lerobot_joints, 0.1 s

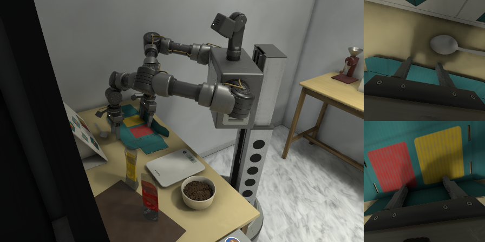R joints 100 17 -111 118 -65 -12 -21, 474 -96 17, 20 11 -97, 48 -87 0, 90. L joints 99 -13 -126 53 -70 25 6, 616 32 17, 4 12 -99, 49 -87 -9, 61. Torso joints 639. Base. Camera 341 1148 808, -5 -84 -54, -100 4 3
{"right_j1.pos": 99.6, "right_j2.pos": 17.5, "right_j3.pos": -110.8, "right_j4.pos": 117.7, "right_j5.pos": -65.2, "right_j6.pos": -12.3, "right_j7.pos": -21.0, "right_grip.pos": 82, "left_j1.pos": 99.4, "left_j2.pos": -12.8, "left_j3.pos": -126.3, "left_j4.pos": 53.2, "left_j5.pos": -69.6, "left_j6.pos": 25.0, "left_j7.pos": 6.5, "left_grip.pos": 55, "t1.pos": 639.3, "forward.pos": 0.0, "left.pos": 0.0, "turn_left.pos": 0.0}

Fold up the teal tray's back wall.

{"right_j1.pos": 98.2, "right_j2.pos": 17.3, "right_j3.pos": -111.5, "right_j4.pos": 116.8, "right_j5.pos": -64.5, "right_j6.pos": -13.8, "right_j7.pos": -21.5, "right_grip.pos": 82, "left_j1.pos": 99.9, "left_j2.pos": -13.1, "left_j3.pos": -125.9, "left_j4.pos": 53.3, "left_j5.pos": -70.1, "left_j6.pos": 26.3, "left_j7.pos": 5.9, "left_grip.pos": 55, "t1.pos": 638.2, "forward.pos": 0.0, "left.pos": 0.0, "turn_left.pos": 0.0}
